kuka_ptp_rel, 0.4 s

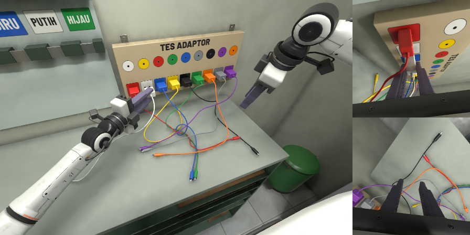R joints 61 81 -43 114 82 -92 -4, 449 -419 186, 33 -2 -94, -52 83 -20, 40. L joints 46 13 -58 77 -129 6 83, 649 -122 160, 64 -77 0, 0 0 100, 23. Torso joints 377. Base. Head -22 43. Camera 147 -31 501, 68 -27 -68, -38 -93 0

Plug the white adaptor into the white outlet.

R: PTP_REL {A1 -0.03, A2 -0.20, A3 -0.08, A4 -0.32, A5 -0.11, A6 0.00, A7 -0.16}
L: PTP_REL {A1 4.90, A2 0.20, A3 -5.66, A4 -4.55, A5 4.34, A6 -3.90, A7 0.73}
L: GRIP(0.4)
